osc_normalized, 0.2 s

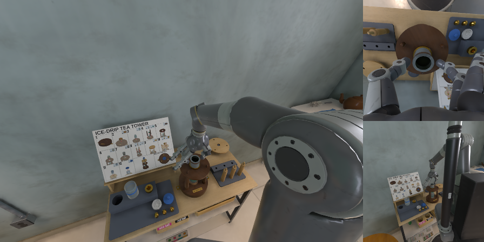R 475 145 247, -1 3 -100, -43 90 3, 65, tips 0 -45 176, 30 121 160, 0 43 178, -30 121 160. Base. Camera 27 167 810, 81 9 -58, 12 -99 0

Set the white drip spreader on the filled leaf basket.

[0.000, 0.001, 0.043, 0.000, 0.000, 0.014, 0.14, 0.000, 0.000, 0.000, 0.000, 0.016, -0.016, 0.000, 0.000, 0.000, 0.000, 0.016, -0.016, 0.000, 0.000, 0.000]
